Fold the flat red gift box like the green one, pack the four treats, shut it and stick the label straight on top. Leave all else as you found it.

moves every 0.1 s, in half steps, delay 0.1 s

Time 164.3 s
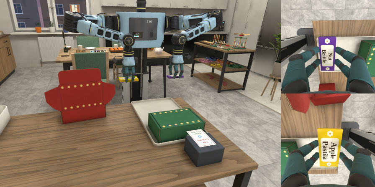C523 R486595516500600500475500597049t519471631i519537631m481536631r481470631e413519517 L559595534500600500525500403035t519523630i519472631m481473631r481524630e621512570

B496485502
B494476503
B492468503
R492500501 B490461504
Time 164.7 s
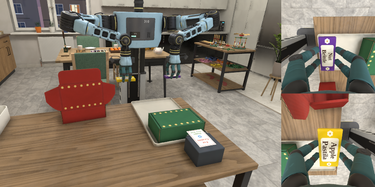C523 R480595516500600500474500597049t519471631i519537631m481536631r481470631e407519517 L553596535500600500525500403035t519523630i519472631m481473631r481524630e615512571

B488455505
B487450505
B486445506
B485441506
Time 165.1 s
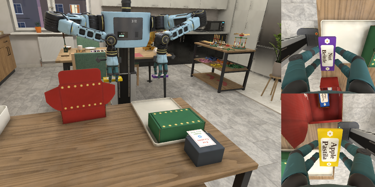C523 R460595515500600500473500596049t519471631i519537631m481536631r481470631e389519516 L533595535500600500527500404035t519523630i519472631m481473631r481524630e596512572

B484437507
B483435507
B483434507
B483434507
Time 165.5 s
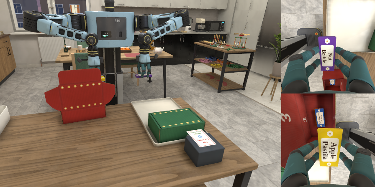C523 R434595514500600500471500596049t519471631i519537631m481536631r481470631e364519513 L506595536500600500529500404035t519523630i519472631m481473631r481524630e569512574

B484435507
B484437507
B485439507
B485443506
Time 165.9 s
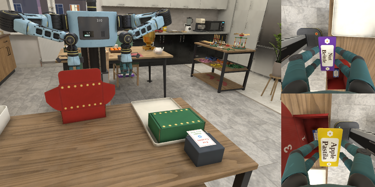C523 R404595512500600500469500595049t519471631i519537631m481536631r481470631e331519509 L475595536500600500531500405035t519523630i519472631m481473631r481524630e534512576

B487448505
B488454505
B490460505
B491467504
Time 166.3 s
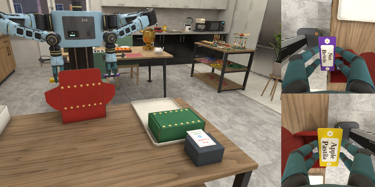C523 R385595511500600500467500595049t519471631i519537631m481536631r481470631e315519507 L456595535500600500532500405035t519523630i519472631m481473631r481524630e518512576

B493474503
B495482502
B498490501
hold
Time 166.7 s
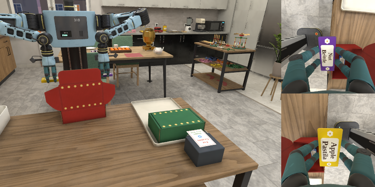C523 R376595510500600500467500594049t519471631i519537631m481536631r481470631e304519505 L447595535500600500533500406035t519523630i519472631m481473631r481524630e506513576

hold
hold
hold
hold
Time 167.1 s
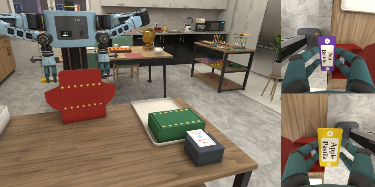C523 R377595510500600500467500594049t519471631i519537631m481536631r481470631e303519505 L447596535500600500533500406035t519523630i519472631m481473631r481524630e505512576

hold
hold
hold
hold
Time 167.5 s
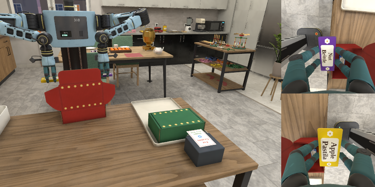C523 R376595510500600500467500594049t519471631i519537631m481536631r481470631e303519505 L447595535500600500533500406035t519523630i519472631m481473631r481524630e505512576

R540516491
R577534481
R609546471
R617550470 Lt500492499i500513497
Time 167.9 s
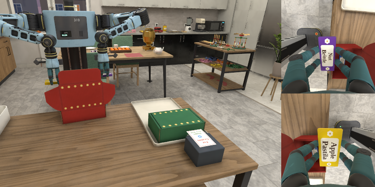C523 R387600507500600500467499594049t519471631i519537631m481536631r481470631e315521501 L447595535500600500533500406035t519523630i519472631m481473631r481524630e505512576

R617550470
R613552471e618536492
R609558473e617538502
R603564472498498498500
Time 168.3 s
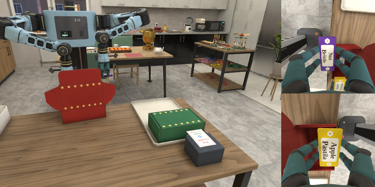C523 R405608502499600501467499594049t519471631i519537631m481536631r481470631e331526498 L447595535500600500533500406035t519524631i519473631m481473631r481525630e505512576

R586578476
R563588481
R534586489
R513576496
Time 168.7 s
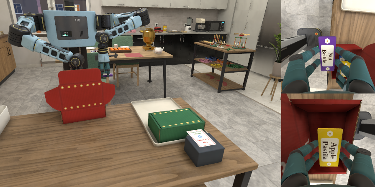C523 R419623498499600501466499594049t519471631i519537631m481536631r481470631e349535501 L447596535500600500533500406035t519524631i519473631m481473631r481525630e505512576

R502566498
R498558500
R498540500
hold
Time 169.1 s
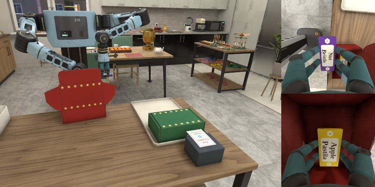C523 R420635497499600501466499594049t519471631i519537631m481536631r481470631e353543505 L447595535500600500533500406035t519524631i519473631m481473631r481525630e505512576

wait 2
R496500501t500506499i500489498m500490499r500509498
Rt500502500i500496500m500497500r500503500
Rt500499500i500501500m500501500r500499500
Rt500497500i500503500m500503500r500497500
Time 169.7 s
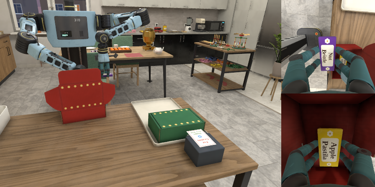C523 R420636497500600500466500594051t519470631i519538631m481537631r481469631e353545505 L447595535500600500533500406035t519524631i519473631m481473631r481525630e505512576

R498500502t500495500i500505500m500505500r500495500
Rt500492500i500506500m500506500r500493500
Ri500503500m500503500
Rt500496500i500498500m500498500
R498492502i500496500r500499500 L499502496
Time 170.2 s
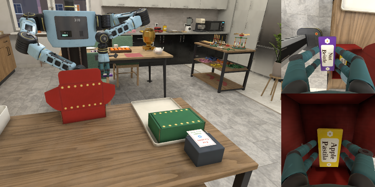C523 R420636497500600500466500594064t519462631i519543631m481542631r481462631e353545505 L447595535500600500533500406035t519524631i519473631m481473631r481525630e505512576

R498462502i500496500e497474490 L503520464
R496430499 L506542426
R484404496 L502558399500498500500
R469396490 L491560394
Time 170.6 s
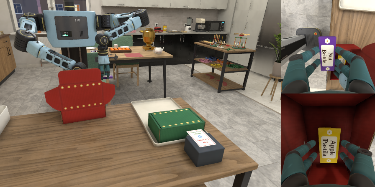C523 R420629497500600500466500594061t519462631i519539631m481539631r481462631e351538502 L448600527500600500533500406035t519524631i519473631m481473631r481525630e502516569

R444398480 L467552406
R421406473 L444540422e436530424
R404418466 L428530437e429524428
R396426463 L419522446e429524433
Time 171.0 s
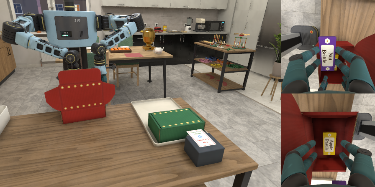C523 R413613494500600500466500594061t519462631i519539631m481539631r481462631e341531499 L444609512500600501534501406035t519524631i519473631m481473631r481525630e494520559

R394432461 L416522452e425524441
R394436461 L415526456
R398438462e407464517 L421540459
R408446467 L428556464
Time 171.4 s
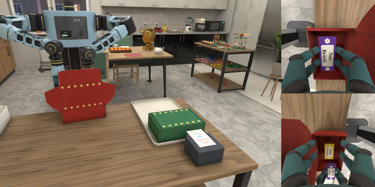C523 R392599486501600500466501594061t519462631i519539631m481539631r481462631e317521500 L428614502500600501534501406035t519524631i519473631m481473631r481525630e478526546

R436462479 L451566475
L475568488
L494568497
L504562501
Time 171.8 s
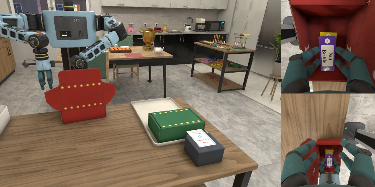C523 R381593482501600500466500594061t519462631i519539631m481539631r481462631e310519502 L420626497500600501534501406035t519524631i519473631m481473631r481525630e469535543

L504542503
hold
hold
hold
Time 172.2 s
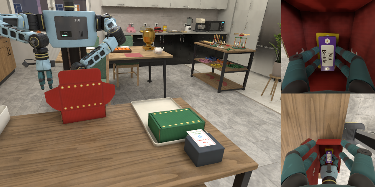C523 R382593482500600500466500594061t519462631i519539631m481539631r481462631e310519502 L420632497500600500534500406035t519524631i519473631m481473631r481525630e467538543

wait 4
R502498502
hold
hold
Lt500495498i500506498m500505499r500496499
Lt500501500i500501500m500501500r500501500
Lt500502500i500498500m500498500r500502500
Lt500504500i500496500m500496500r500504500
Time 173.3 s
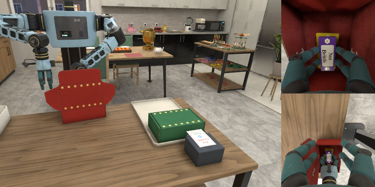C523 R382593482500600500466500594061t519462631i519539631m481539631r481462631e311519502 L420632497500600500534500406038t519525631i519471631m481472631r481526630e468538543

Lt500507500i500494500m500494500r500505500
Lm500492500r500505500
Lt500504500i500499500m500492501
Lt500501500m500498501
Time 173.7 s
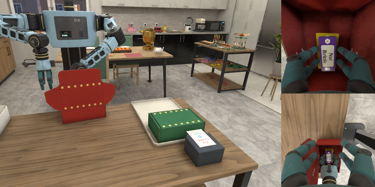C523 R382593482500600500466500594061t519462631i519539631m481539631r481462631e311519502 L420633497500600500534500406049t519532631i519467631m481466630r481531630e468539543

L500476502m500501501r500501501
L500438502m500503500e514460498
L502424502e518452499
L501448504e508466497
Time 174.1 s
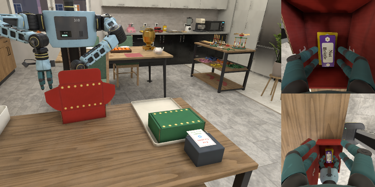C523 R382593482500600500466500594061t519462631i519539631m481539631r481462631e311519502 L420627497500600500534500406048t519532631i519467631m481467631r481532631e469536543

L501478504m500501500e504488501
hold
hold
hold
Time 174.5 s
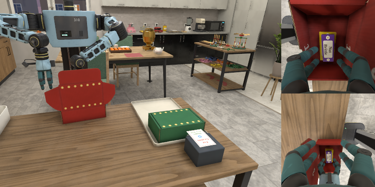C523 R382593482500600500466500594061t519462631i519539631m481539631r481462631e311519502 L420622497500600500534500406048t519532631i519468631m481468631r481532631e470531543

hold
hold
L501498504
hold
hold
L502500502
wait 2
Rt500506500i500494500m500494500r500506500 L523464511t500494500i500506500m500506500r500494500
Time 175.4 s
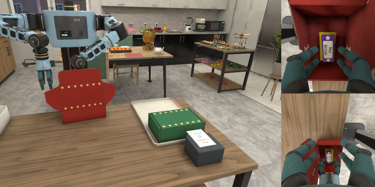C523 R382593482500600500466500594061t519462631i519539631m481539631r481462631e311519502 L420622497500600500534500406048t519532631i519468631m481468631r481532631e471531543

Rt500512500i500488500m500488500r500512500 L546432521t500488500i500512500m500512500r500488500
Rt500512500i500488500m500488500r500512500 L571418530
R502498502t500512500i500488500m500488500r500512500e504502499 L584426536t500492498i500513498m500513497r500486497e578448547
R502498500t500503499i500495499m500495499r500505499 L595436540t500498500i500503500m500503500r500497500e579454555
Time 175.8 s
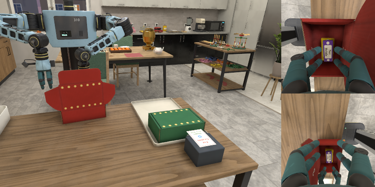C523 R382593482500600500466500594037t519474631i519527631m481527631r481473631e311519502 L431610501500600499534499406025t519520631i519479631m481479631r481521631e482523549

R501496496500500498500t500514496i500479494m500479494r500521494 L600442538t500491497i500513496m500513496r500486495e576458563
R499490490501500496500t500504500i500495500m500495500r500505500 L601442528501500504500t500482493i500524489m500525489r500475488
R497484481503500494500t500502501 L600440518499500506500t500502501i500498501m500497501r500503501
R497474467505500491500t500508498i500488496m500488496r500512496 L599434502499500510500t500508503
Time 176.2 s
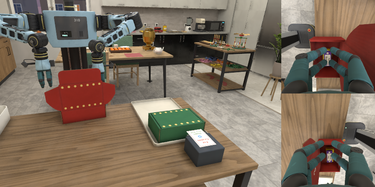C523 R382592480502600500466500594018t519482630i519516629m481516629r481484629e310519502 L446601506498600499534500406000t519509627i519494625m481494626r481506626e493518558

R496466455506500487500t500499501i500503501m500503501r500497501 L595430485498500514500
R498460443506500485500 L591428468498500516500
R504458440506500483500t500494502i500508503 L577430454496500518500e515490524
R532466446506500485500 L541446441496500516500e493492491
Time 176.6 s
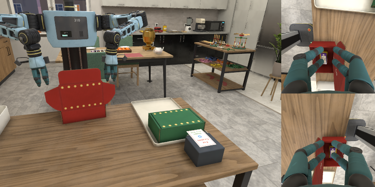C523 R382586471510599505466499594021t519481631i519518630m481518630r481482630e309519503 L464588501488599497534501406023t519520631i519481631m481480631r481519631e502515571

R558478460504500488500 L505464434496500512500
R551490479503500494500 L487480450
R529496492
hold
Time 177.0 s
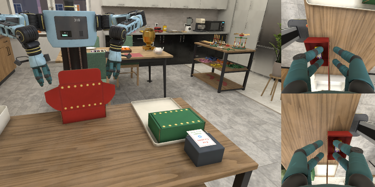C523 R390583465515599508466498594024t519480631i519520631m481520631r481481631e316519500 L465583492483598496533502406023t519520631i519481631m481480631r481520631e499515566

hold
hold
hold
hold
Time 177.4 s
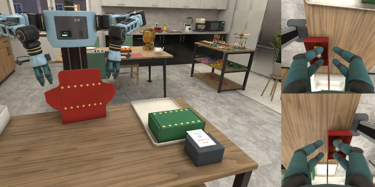C523 R390583465515599507466498594024t519480631i519520631m481520631r481481631e316519500 L464583492483598496534501406023t519520631i519480631m481480631r481520631e499514566

R498500500 L500502500
hold
R496500501 L498500502
hold
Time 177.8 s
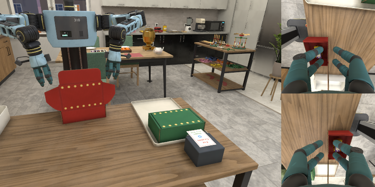C523 R390583465515599508466498594024t519480631i519520631m481520631r481481631e316519500 L464583492483598496534502406023t519520631i519480631m481480631r481520631e499515566

hold
hold
hold
R505528507 L495528503
R511556512 L492556503
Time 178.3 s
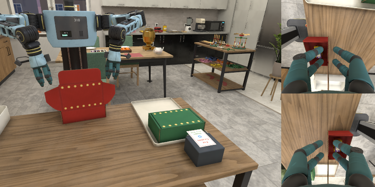C523 R390583465515599508466498594024t519480631i519520631m481520631r481481631e316520500 L464583492483598496534501406023t519520631i519480631m481480631r481520631e499515565

R512576514e517528494 L488576502
R511572510 L488574500
R507548507 L492550501
hold
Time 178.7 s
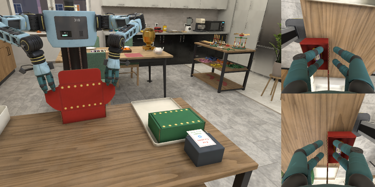C523 R392594466515599508466498594024t519480631i519520631m481520631r481481631e319523500 L463594492483598496534502406023t519520631i519480631m481480631r481520631e498520563

R499504504 L497504504
hold
hold
hold
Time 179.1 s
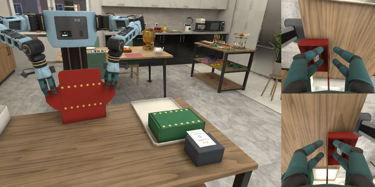C523 R392597467515599508466498594024t519480631i519520631m481520631r481481631e319525500 L462597492483598496534501406023t519520631i519480631m481480631r481520631e498521563

hold
hold
R499498504 L497496504
hold
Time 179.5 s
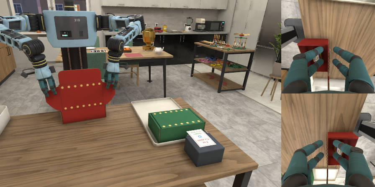C523 R392597467515599508466498594024t519480631i519520631m481520631r481481631e319525500 L462597492483598496534502406023t519520631i519480631m481480631r481520631e498521563

hold
hold
Rt500505500i500495500m500496500r500504500 Lt500495500i500504500m500504500r500495500
hold
Rt500505500i500495500m500496500r500504500 Lt500495500i500504500m500504500r500495500
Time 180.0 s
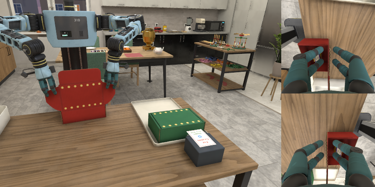C523 R392597467515599508466498594017t519483631i519517631m481518631r481483631e319525500 L462597492483598496534501406018t519517631i519483631m481482631r481517631e498521563

Rt500505500i500495500m500496500r500504500 Lt500495500i500504500m500504500r500495500
Rt500505500i500495500m500496500r500504500 Lt500495500i500504500m500504500r500495500
Rt500505500i500495500m500496500r500504500 Lt500495500i500504500m500504500r500495500
Rt500505500i500495500m500496500r500504500 Lt500495500i500504500m500504500r500495500
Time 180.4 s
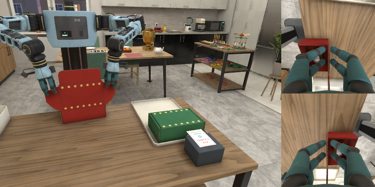C523 R392597467515599508466498594008t519488631i519512631m481514631r481486631e319525500 L462597492483598496534501406009t519512631i519486631m481486631r481512631e498521563

Rt500505500i500495500m500496500r500504500 Lt500495500i500504500m500504500r500495500
Rt500505500i500495500m500496500r500504500 Lt500495500i500504500m500504500r500495500
Rt500501500i500499500m500496500r500504500 Lt500496500i500504500m500504500r500495500
Rm500496500r500504500 Lt500500499i500499500m500504500r500499500
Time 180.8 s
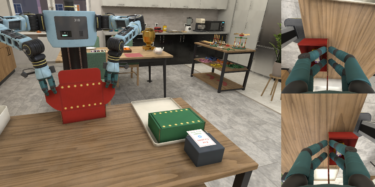C523 R392597467515599508466498594000t519492632i519509632m481510631r481491631e319525500 L462597492483598496534501406000t519507632i519490631m481490631r481507632e498521563

Rm500501500r500504500 Lt500494497i500509496m500508496r500491496
Rt500506498i500492497m500495498r500505498 Lt500488494i500518491m500517491r500482490
Rt500512495i500482492m500486493r500514493 Lt500483491i500525486m500524486r500475485
Rt500517491i500474485m500476487r500522487 Lr500476485
Rt500517491i500473484m500476486r500522486
R497498504500504500500 L499498504500496500500
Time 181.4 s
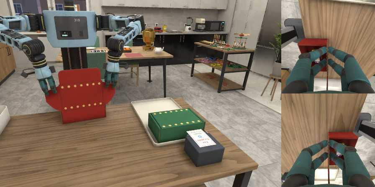C523 R392597467515599508466498594000t519494631i519507631m481507630r481494630e319525500 L462597492483598496534502406000t519505630i519492630m481492630r481505631e498521563

R496498514496520497500i500474485 L494498513496482499500e505490507
R492498525491536495500 L490498525490464499500
R491500535487548494500 L485500532486452498500
R491500537487552492500 L483500536486448498500
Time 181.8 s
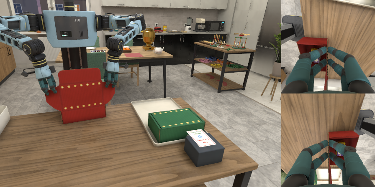C523 R392597468517598504475501597000t519494631i519507631m481507630r481494630e316524500 L461597493484598492542499409000t519505630i519492630m481492630r481505631e499519565

R493502537487552492500 L481502534486448498500
R495504536489552490500e475492509 L482502530486448500500
R497506536489552488500 L480506529484448502500
R497506534489552488500 L480506527484448502500
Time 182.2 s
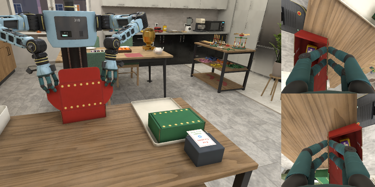C523 R391598474520597489507509599000t519494631i519507631m481507630r481494630e309523502 L459598498491597479568491428000t519505630i519492630m481492631r481505630e503517571

R499506536490552486500 L478506527483448504500e503498506
R501508535490552486500 L476506525483446504500
R503508533490552484500 L477508523483446506500
R504510531490552482500 L477508521483448508500
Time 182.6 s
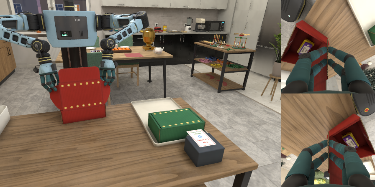C523 R391599480522595476539514591000t519494631i519507631m481507630r481494630e306523504 L455599503498594467588486454000t519505630i519492630m481492631r481505630e504517573

R506510531490552482500 L477510519482448510500
R508510529491552481500 L475510519482448510500
R508512527491552481500 L475510517481448509500
R510512528491550479500 L476510515481450509500
